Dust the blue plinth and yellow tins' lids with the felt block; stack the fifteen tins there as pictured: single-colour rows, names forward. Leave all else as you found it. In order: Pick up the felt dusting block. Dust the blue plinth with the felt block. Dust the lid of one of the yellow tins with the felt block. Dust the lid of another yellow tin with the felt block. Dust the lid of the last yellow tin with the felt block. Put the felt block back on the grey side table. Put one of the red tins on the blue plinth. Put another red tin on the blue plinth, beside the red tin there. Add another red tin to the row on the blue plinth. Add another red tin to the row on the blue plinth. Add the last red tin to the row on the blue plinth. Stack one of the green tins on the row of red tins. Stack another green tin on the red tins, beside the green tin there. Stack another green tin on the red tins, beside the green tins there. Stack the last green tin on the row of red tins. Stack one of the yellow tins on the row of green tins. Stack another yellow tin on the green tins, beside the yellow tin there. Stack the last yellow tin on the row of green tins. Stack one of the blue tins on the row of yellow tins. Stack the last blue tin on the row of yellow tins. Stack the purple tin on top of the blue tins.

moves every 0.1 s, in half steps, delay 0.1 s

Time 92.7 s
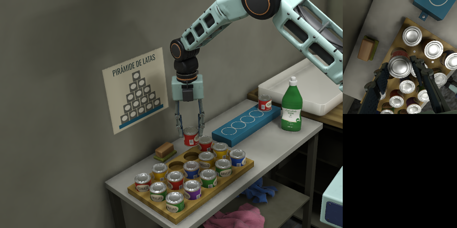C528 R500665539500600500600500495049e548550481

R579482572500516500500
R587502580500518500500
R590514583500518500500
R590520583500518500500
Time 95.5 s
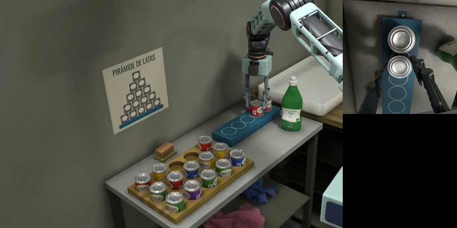C528 R563677597500600500588500452049e571571518

R500498500
hold
hold
hold
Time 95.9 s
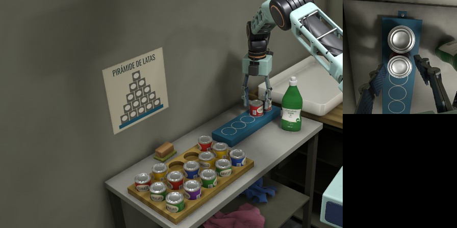C528 R563677597500600500588500452066e571570518

hold
R500480500
R497460500
R490448493500498500500
R479450481500494500500
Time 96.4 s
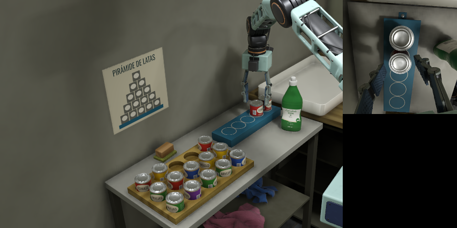C528 R562672597500600500588500453066e571568517

R456466459500486500500
R432486437499478499500
R414504424499474499500
R409514418500472500500
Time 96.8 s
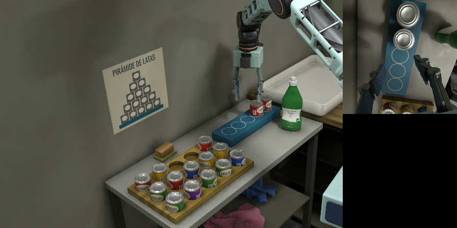C528 R551666586500600500593500464066e568560510

R409516415500472500500
R408516414500472500500
R406518415500472500500
R409518418499472499500
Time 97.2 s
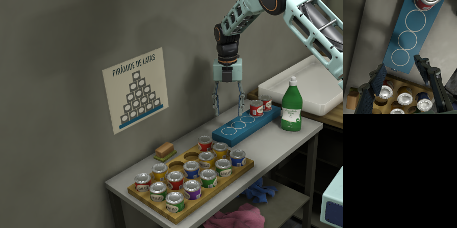C528 R531669568500600500599500484066e560555499

R416516423497474500500
R426514430499476501500
R445510448499482501500
R464506468500490500500
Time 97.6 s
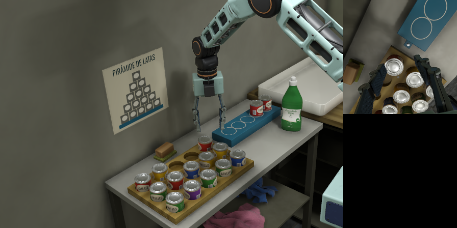C528 R514673552500600500600500504066e553553492

R483504485500496500500
hold
hold
hold
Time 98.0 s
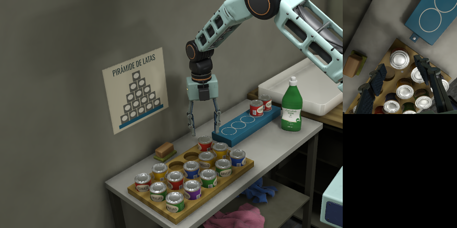C528 R511673549500600500600500506066e551554489

R499520501
R499538501
R500546500
R500540500
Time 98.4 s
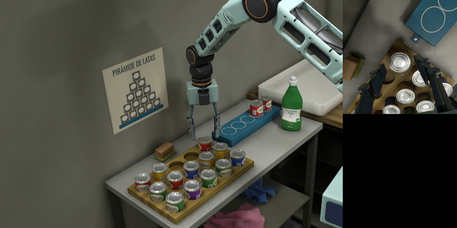C528 R511679549500600500600500506066e550556491

R501528501
R501516501500500503474
R500508500
hold
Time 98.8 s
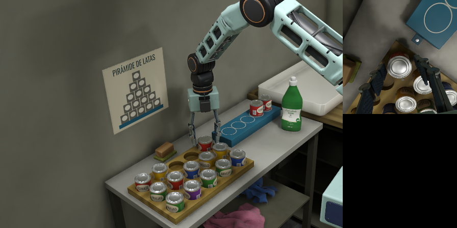C528 R511684549499600499600501506061e548559493

hold
hold
R500484500
R500464500
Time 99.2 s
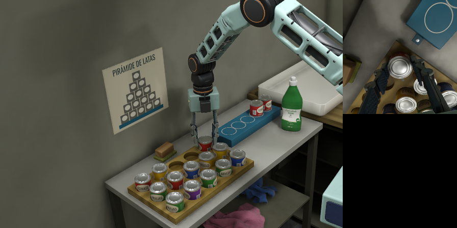C528 R511684549499600499600501506049e549559493

R500440500
R504428502
R515434513499508499500
R530454529499518499500
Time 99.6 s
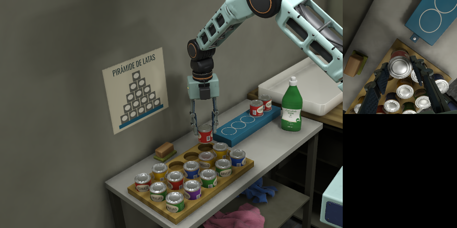C528 R511671550499600500600501506049e552553490

R554478551500532500500
R573496566500544500500
R583508576500552500500
R586514579500552500500
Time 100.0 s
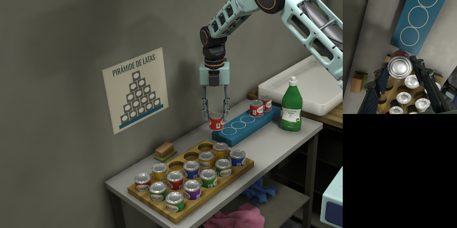C528 R524667561499600500598501479049e556552493

R587514580500552500500e513530543
R586514576500552500500
R577514570501546499500
R566512561501540499500
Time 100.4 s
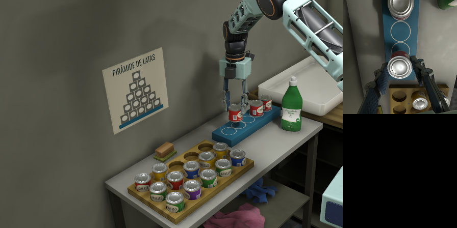C528 R542670578499600499582500443049e559558503

R548508545501530499500
R532504528501518499500
R515502513501510499500
R504500504
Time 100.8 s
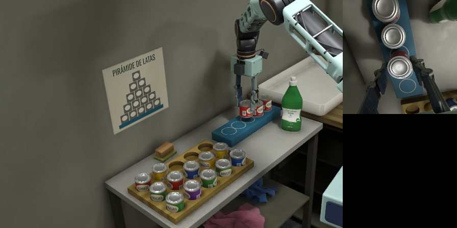C528 R552672587500600500569500428049e563563509

R500500500500500500500
hold
hold
R501512501
R504522502
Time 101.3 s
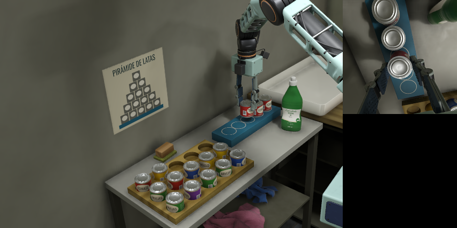C528 R552672587500600500569500427049e563564509

R504526502
R503520500
R500514500
R500508500
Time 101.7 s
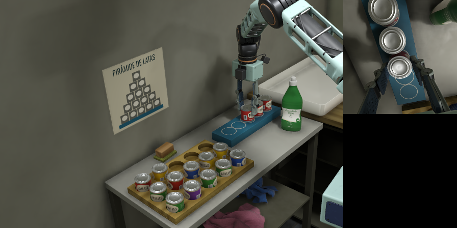C528 R553677587500600500569500427049e563566511

hold
hold
R500500500500500500517
hold
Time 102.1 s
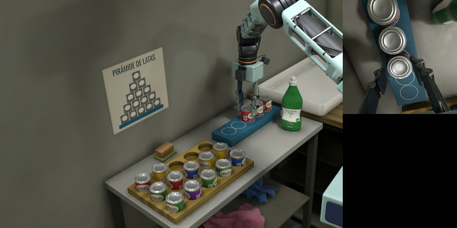C528 R553677587500600500569500427049e563566511

hold
hold
hold
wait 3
R500480500
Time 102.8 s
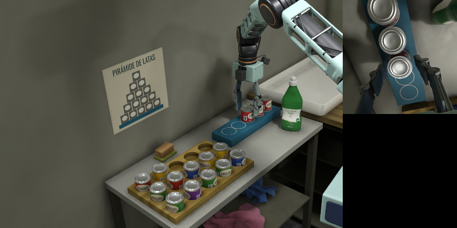C528 R553677587500600500569500427066e563566511

R497464494500498500500
R480460473500492500500
R459470448499486501500
R437482422500480500500
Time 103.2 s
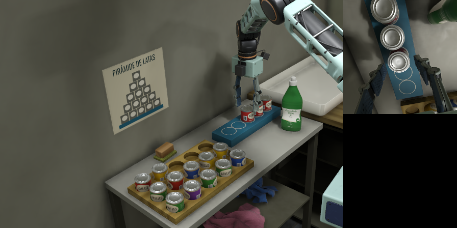C528 R551672585499600500571500429066e563562508

R428494406499476499500
R418502396499474499500
R419506397500474500500
R421506399500472500500
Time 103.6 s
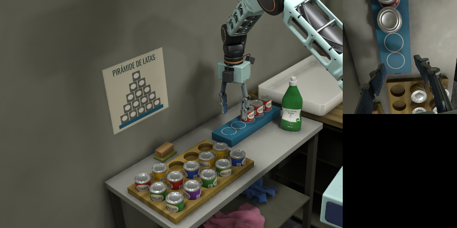C528 R536670566499600500582500442066e557553495

R417504397499472499500
R418504399499474499500
R419506397499474501500
R419504397499472501500
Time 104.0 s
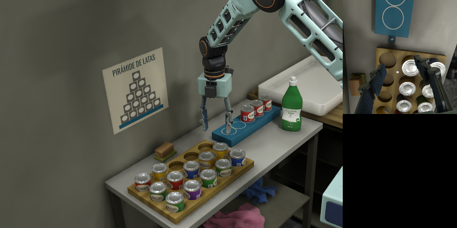C528 R519671543500600500592500460066e552548483

R421504396500472500500
R418506396500474500500
R421506399499474501500
R425506403499474501500
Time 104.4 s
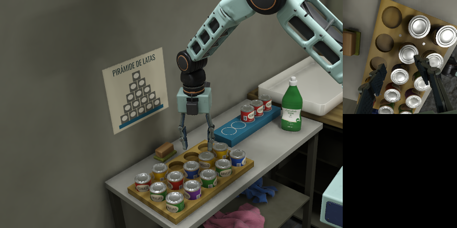C528 R501672521500600500598500480066e547546471

R432504410500476500500
R449504435500484500500
R467502459497490500500
R486500483
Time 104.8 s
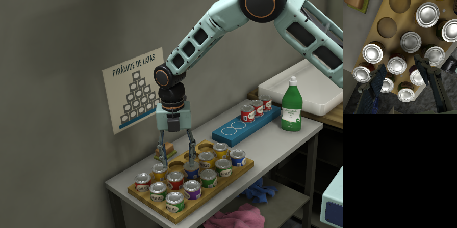C528 R487673503500600501600500497066e542548463

R496500496
R500500500
hold
R499502501
R499520501501500501500
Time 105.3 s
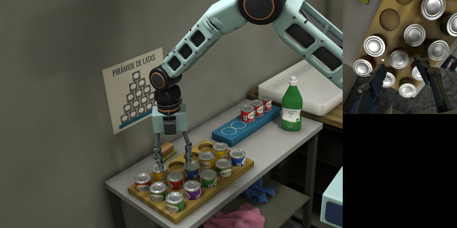C528 R485673500500600499600500499066e542548463

R499538501503500500500
R500546500
R499542499
R500530500
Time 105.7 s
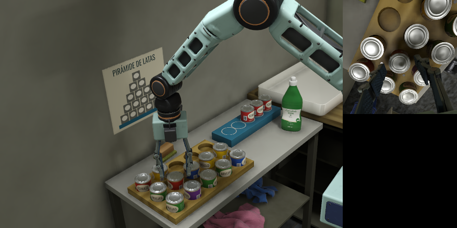C528 R485680500500600500600500499066e539551463

R500518500500500500475
R500508500
R500504500
hold
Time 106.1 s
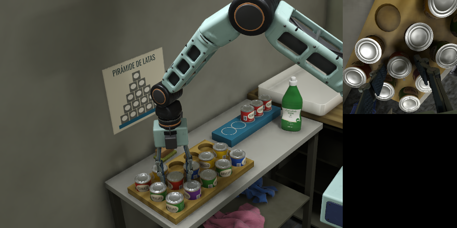C528 R485684500500600500600500499061e537554464

hold
hold
hold
R501482501
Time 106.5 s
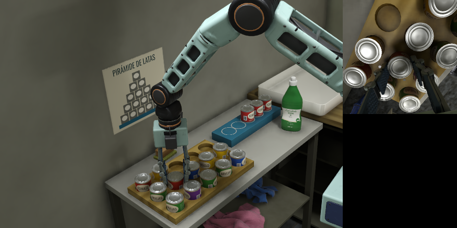C528 R485684500500600500600500499049e537554464

R500460500
R500432500
R501414501
R510414513500504500500
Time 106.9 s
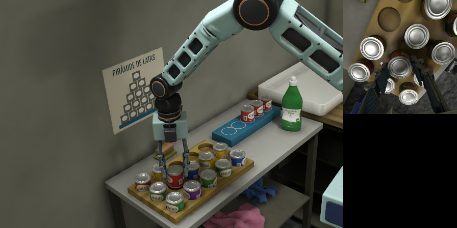C528 R485676500500600500600500499049e540550463

R522430529500512500500
R541454558500524500500
R561474582500532500500
R571490593497538500500
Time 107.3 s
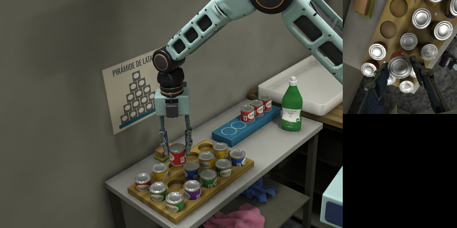C528 R490661507500600501599501489049e548542462

R574498598499540499500
R571502598500540500500
R574502601503540500500e506510538
R572504597501540499500e503514538
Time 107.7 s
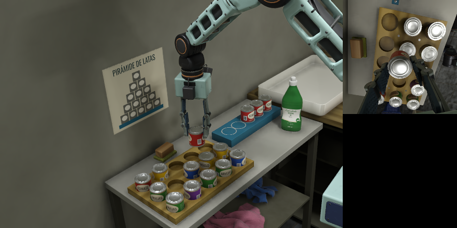C528 R505660528500600500592500461049e552542471

R574506595501540499500e504520545
R574510598500540500500e506524553
R572514597501540501500
R572520597503540500500
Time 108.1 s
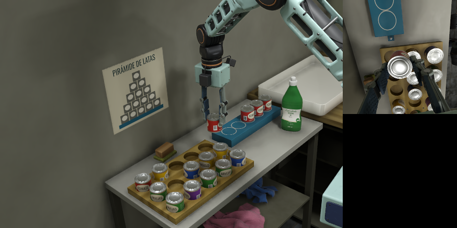C528 R521662549500600500576500435049e553546481

R571526595503540500500
R566532587500538500500
R555532572500532500500
R538526552503524500500
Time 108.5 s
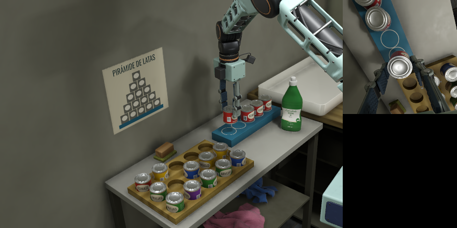C528 R536667569500600500553500415049e554555495

R523518533503516500500
R512510516
hold
hold
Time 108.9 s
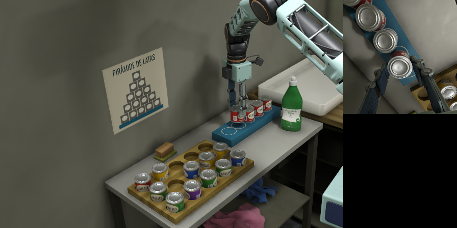C528 R542672577500600500542500409049e555560501

hold
R501512501
R504524504497500500500
R503526503
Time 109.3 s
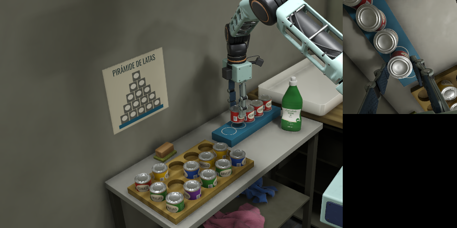C528 R542672578500600501542501409049e555561501

R501522501
R500514500
R500508500
hold
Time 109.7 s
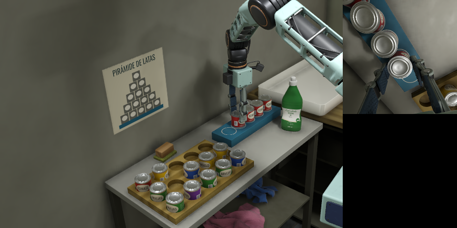C528 R543677578500600499542500409049e555564504

hold
R500500500500500500517
R500498500
hold
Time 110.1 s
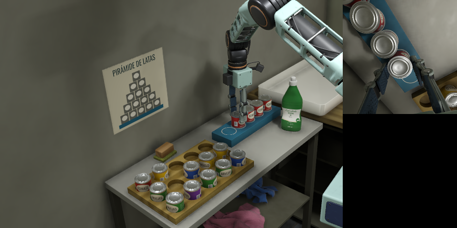C528 R543678578500600500542500409052e555564504

hold
hold
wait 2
R500480500
R499460499
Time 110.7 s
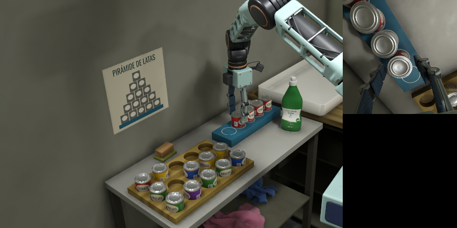C528 R543677578500600500542500409066e555564504

R492448491500502500500
R478448480
R453462456500506500500
R430482434500510500500
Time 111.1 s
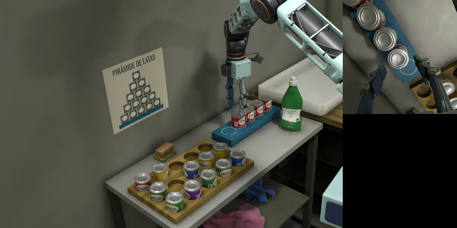C528 R541667576500600500541500409066e555558499

R413498420500512500500
R406506415499514499500
R408510414499514499500
R408512414500514500500
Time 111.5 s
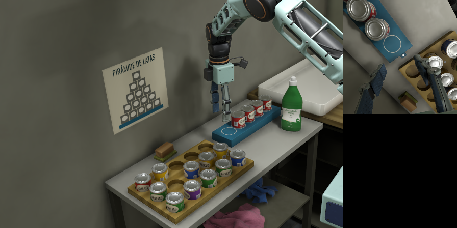C528 R523666560500600500533500406066e548554487

R408510414499514501500
R408510414499512501500
R409512415499512501500e462514445
R406512413499514501500
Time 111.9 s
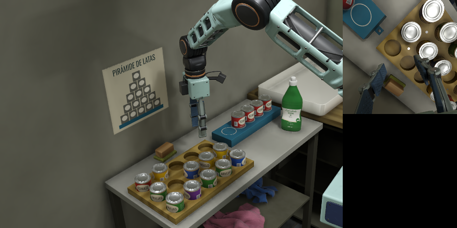C528 R504668541500600500523500403066e541555475

R406510413500514500500
R408510414500512500500
R409510415499512501500
R412512416499512501500
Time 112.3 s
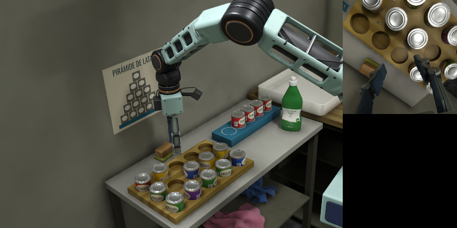C528 R483670522500600500513500401066e533559463

R416510420500512500500
R423510427500510500500
R445508450499508501500
R465504469499506501500
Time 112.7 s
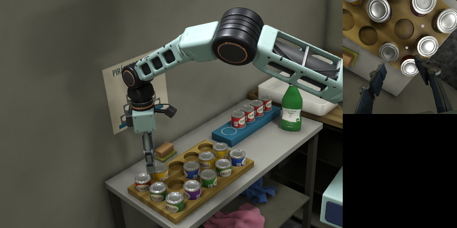C528 R465673505501600500504500400066e526567454

R482500484
hold
hold
hold
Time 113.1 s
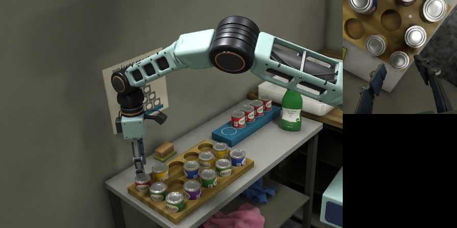C528 R460673501500600500502500400066e525569453

hold
hold
R499520501
R499540501
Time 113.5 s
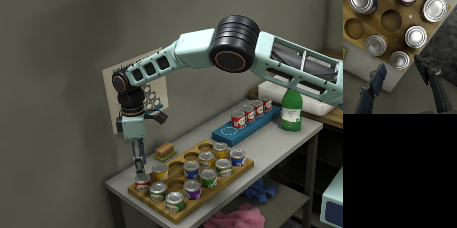C528 R460673501500600500502500400066e525569453

R499548501
R500540500
R500528500
R500516500500500500475
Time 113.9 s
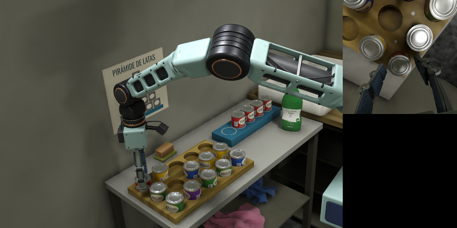C528 R460683501500600500502500400066e523574454

R500508500
R500504500
hold
hold
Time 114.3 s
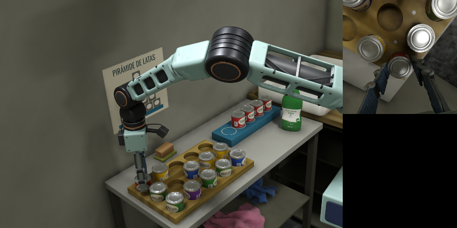C528 R460684501500600500502500400050e522575454

R500482500
R500460500
R500430500
R501414501
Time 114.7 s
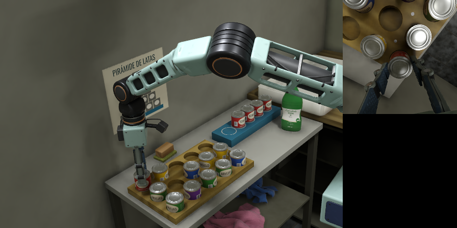C528 R460678501500600500502500400049e523573454

R512416513500496500500
R528432526500490500500
R555456552500484500500
R576474571500478500500
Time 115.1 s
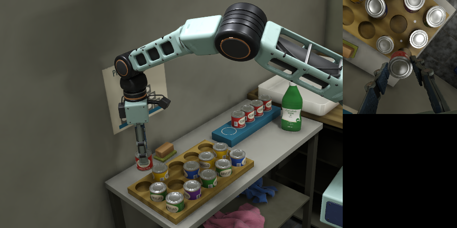C528 R464662505499600500507500400049e528563454

R590492583500474500500e529468536
R590504583501472499500
R590512583501472499500
R590514583501472499500
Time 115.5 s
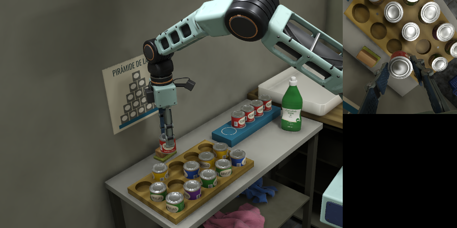C528 R483661523499600500526500404049e535556461

R591518585500472500500
R590518583500474500500
R591518585501474499500
R590520583501472499500
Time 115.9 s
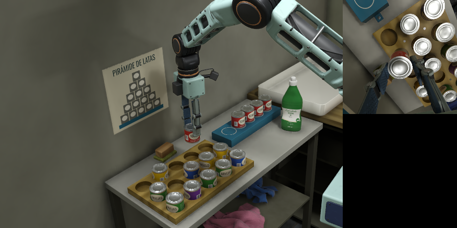C528 R503665541499600500545500411049e541553474

R590520583500472500500
R590520580500474500500
R586518579501474499500
R572516567501478499500
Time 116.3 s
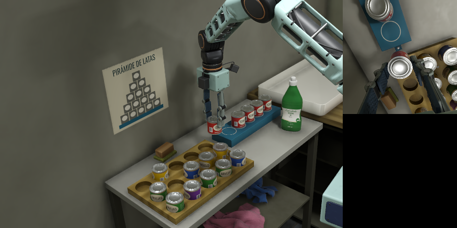C528 R522669559500600499563500422049e548554487

R554512548501484499500
R535506531501490501500
R517502515
R504502504500498500500
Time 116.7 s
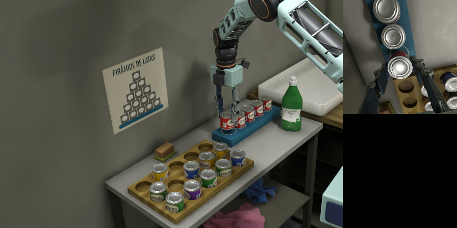C528 R533672568499600500571500429049e554557496

hold
hold
R501510501501500499500
R504522502
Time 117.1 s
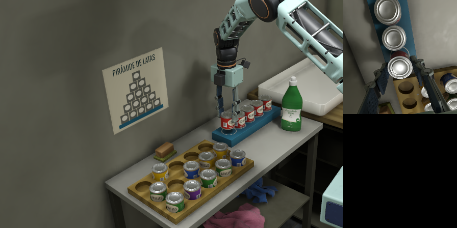C528 R533672568500600500571500430049e554557497

R503526500
R501520501
R500512500
R500508500
